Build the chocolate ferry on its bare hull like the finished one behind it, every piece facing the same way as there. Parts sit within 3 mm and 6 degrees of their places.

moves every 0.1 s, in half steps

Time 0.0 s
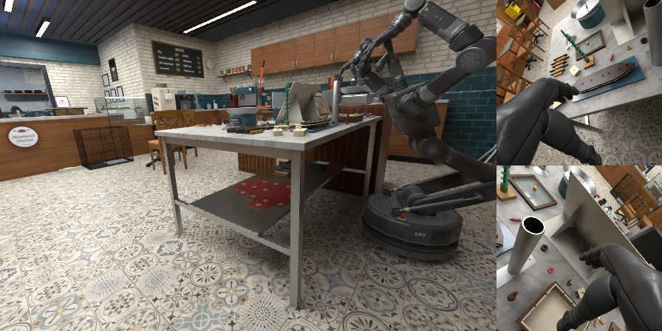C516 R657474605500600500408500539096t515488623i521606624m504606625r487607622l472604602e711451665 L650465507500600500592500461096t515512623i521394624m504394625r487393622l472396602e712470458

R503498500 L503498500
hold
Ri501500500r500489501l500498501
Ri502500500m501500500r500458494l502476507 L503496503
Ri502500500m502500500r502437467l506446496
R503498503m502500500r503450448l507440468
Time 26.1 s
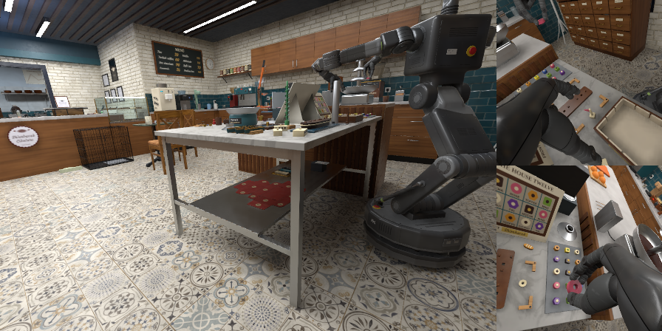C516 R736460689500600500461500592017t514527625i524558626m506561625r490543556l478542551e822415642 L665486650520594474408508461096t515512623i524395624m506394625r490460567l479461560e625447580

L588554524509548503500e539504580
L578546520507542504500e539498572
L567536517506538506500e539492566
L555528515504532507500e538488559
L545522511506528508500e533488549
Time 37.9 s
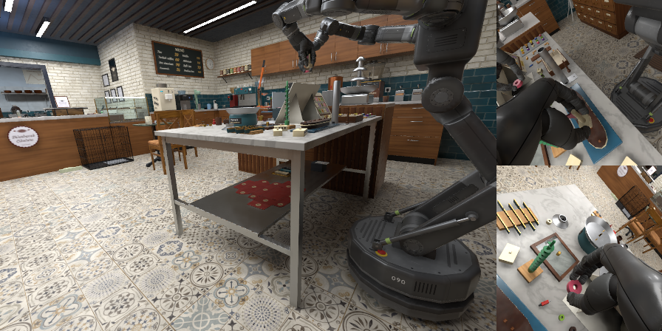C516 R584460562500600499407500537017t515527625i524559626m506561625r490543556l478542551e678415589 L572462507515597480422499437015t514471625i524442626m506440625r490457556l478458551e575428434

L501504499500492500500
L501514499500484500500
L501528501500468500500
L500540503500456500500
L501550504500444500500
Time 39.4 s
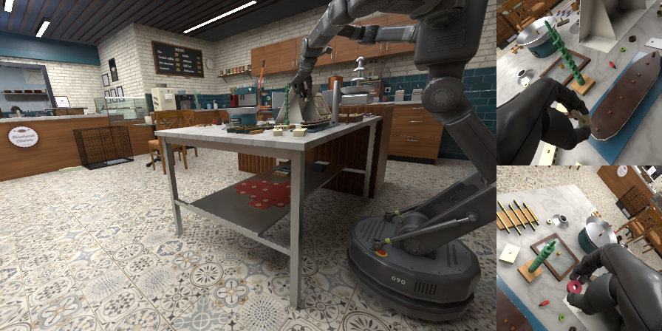C516 R584460561500600499407500537017t515527625i524559626m506561625r490543556l478542551e678415589 L571499510522597510545499411015t514471624i524442626m506441625r490457556l478458551e582436407

L503558506501434501500
L503558506501436501500t503489497
L500556506501436501500t503490498i498508497
L499548504501444501500t503489497
L501540504501454501500t502490498
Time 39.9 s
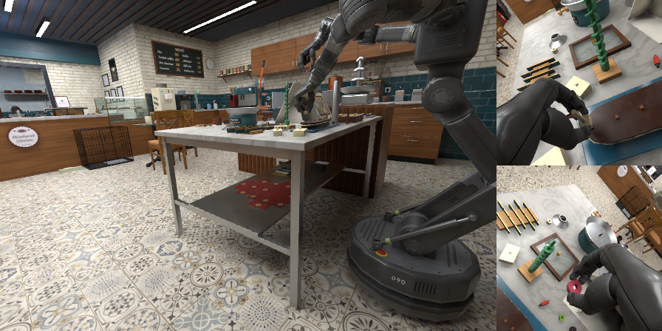C516 R584460561500600499407500537017t515527625i524559626m506561625r490543556l478542551e678415589 L571514511514597520583500444015t514471624i523442626m506441625r490457556l478458551e581445411

L500534503501472501500t502491498i499507497m500501499e496520521
L501530501
L500518500i499507498
L503506500
hold
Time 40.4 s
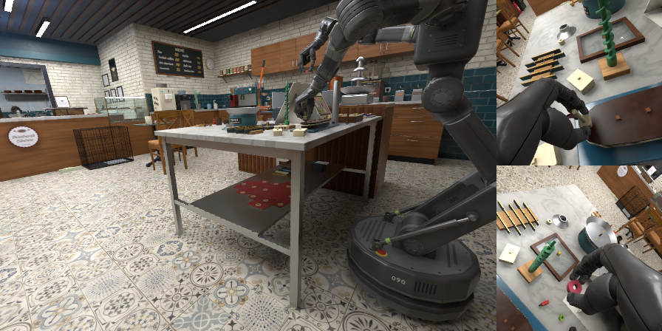C516 R584460561500600499407500537017t515527625i524559626m506561625r490543556l478542551e678415589 L570519512512597522588500452015t514471625i524442626m506440625r490457556l478458551e581448414

hold
L503500500
L503506500499500499500
L503510500
L503510500500502497500
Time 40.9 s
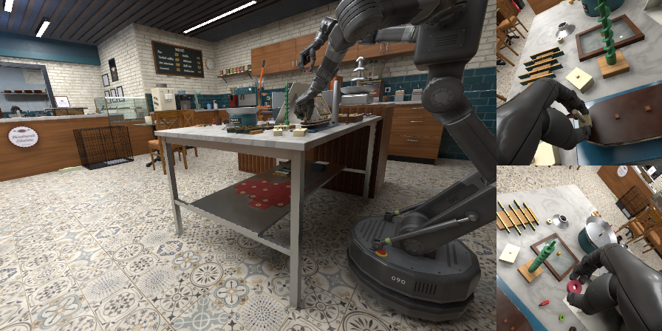C516 R584460561500600499407500537017t515527625i524559626m506561625r490543556l478542551e678415589 L571521512513597521587499452015t514471625i524442626m506440625r490457556l478458551e581448414

L503508500
L503506500500500500500
L503506500
L503506500
L503506500
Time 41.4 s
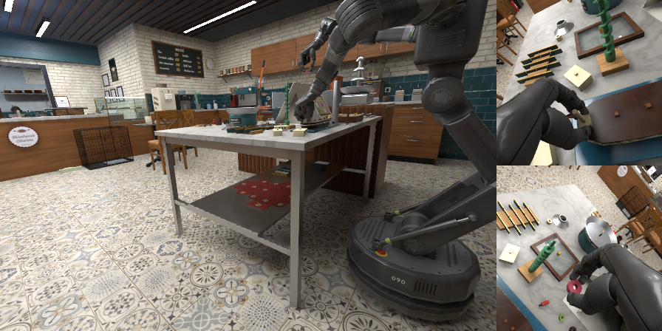C516 R584460561500600499407500537017t515527625i524559626m506561625r490543556l478542551e678415589 L571523512513597522587499451015t514471625i524442626m506440625r490457556l478458551e581450414

Rt500512497
hold
Lt502490498i499508497
Lt502489497m500502500
Lt502488497i498509497
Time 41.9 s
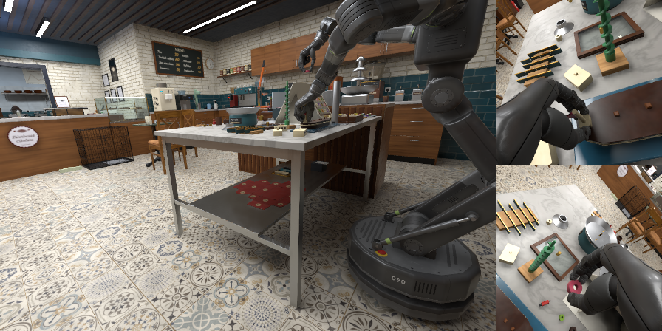C516 R584460561500600499407500537017t514527625i524558626m506561625r490543556l478542551e678415589 L571523512513597522587499451015t514471624i524443626m506441625r490457556l478458551e581450414

Lt501493499i499505499m500501500
Lt500499500i499500500m500500499
L503498500t500501500i500499500m500499500
Rt503512497 Lt500502500i500498500m500498500
Lt500502500i500498500m500497500
Lt501503500i500497500m500496500
L503494500t501507500i500489500m500490501r500501502l500501501
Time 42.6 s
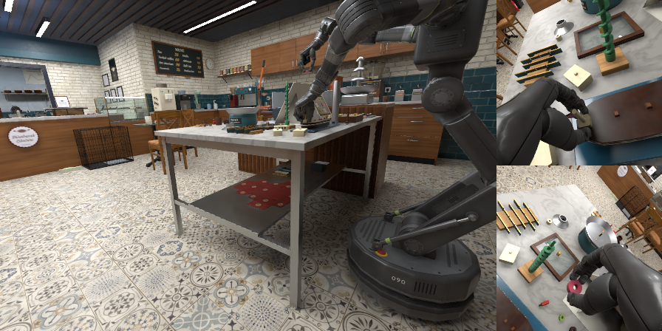C516 R584460561500600499407500537017t515527625i524558626m506561625r490543556l478542551e678415589 L571523512513597522587499451021t514474625i524439626m506438624r490457556l478458551e581450414

L503484500t501511500i500484500m500485501r500502506l500500503
L501470501t500514499i500482499m500483500r500501505l500501504
L501454501t500516499i500483499m500483500r500501503l501503504
L500438494499500501500t500515499i500485499m500486500r500500502l501502505
L496418485494498503500t500508500r500500502
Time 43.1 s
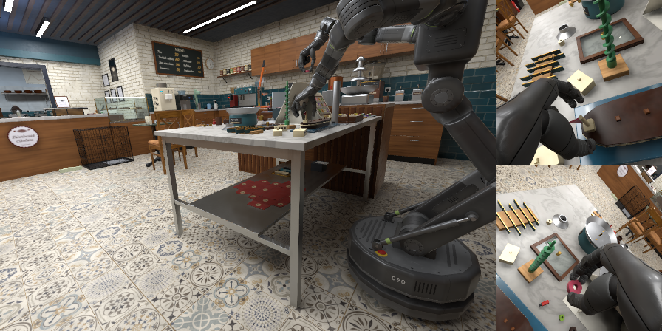C516 R584460561500600499407500537017t515527625i524558626m506561625r490543556l478542551e678415589 L571515511513597521587499451066t515494624i524414625m506413625r490459562l478461557e581447413

L487432462490496507500r500500502
L472480431485494510500r500500502l500500501e514474457
L462530407480492512500r500500502e519486449
L458554400479492510500
L462556410482492510500r500501501
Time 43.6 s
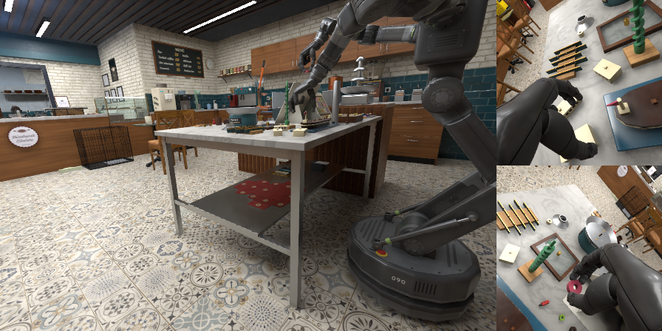C516 R584460561500600499407500537017t515527625i524558626m506561625r490543556l478542551e678415589 L563513494505599509590500456073t514497624i524409625m506410625r490459565l478461559e585441402

L469550428483494509500r500501501
L481544448487494507500
L491536472
L497526489497498503500
hold
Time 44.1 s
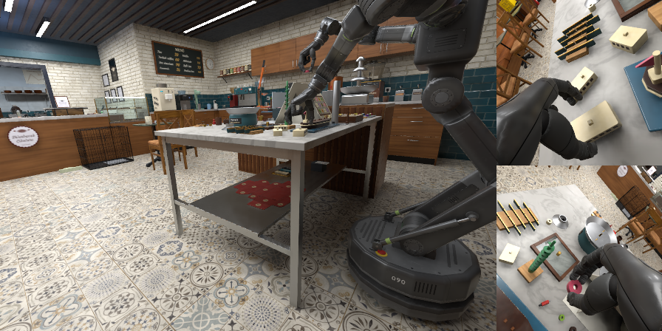C516 R584460561500600499407500537017t515527625i524558626m506561625r490543556l478542551e678415589 L558524481500600500592500460073t514497624i524409625m506410625r490460566l478461559e587443399

hold
hold
L506508500t501497500i500504500m500502500
L507520498t501494500i500507500m500505500
L506532500m500505500
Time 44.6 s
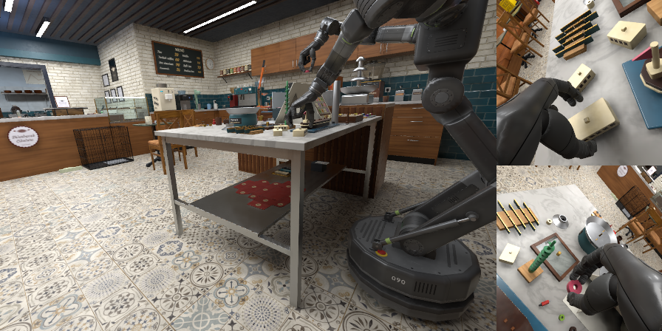C516 R584460561500600499407500537017t515527625i524558626m506561625r490543556l478542551e678415589 L559527481500600500592500460065t515494624i524414625m506413625r490460566l478461559e587444399

L503534500t500494500i500506500m500505500
L503528500t500495500i500506500m500505500
L503518500t500495500i500506500m500505500
L504508501t500496500i500505500m500505500
Lt500496500i500505500m500505500
